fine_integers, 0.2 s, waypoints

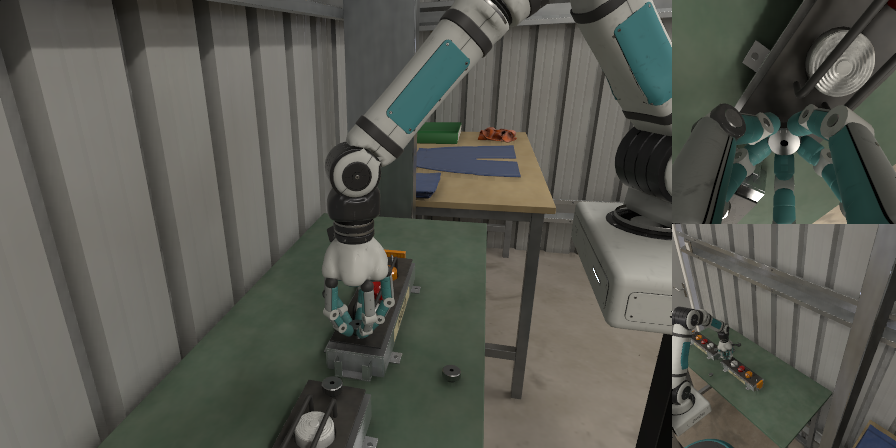R 512 215 80, 0 0 -100, -95 30 0, 22, tips 0 -19 147, 18 -6 146, 11 15 147, -11 15 146, -17 -6 147. Base. Camera 338 824 490, 29 -89 -35, -95 -30 -4
51208,21478,7987,18502,-25330,34,2178,0,-1925,14654,1789,-586,14599,1104,1506,14678,-1081,1531,14646,-1701,-591,14663,0,0,0

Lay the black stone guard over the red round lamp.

51191,21498,7378,18500,-25329,29,718,0,-778,14058,686,-90,13998,148,47,13708,-363,142,13845,-197,-74,13781,12,9,1
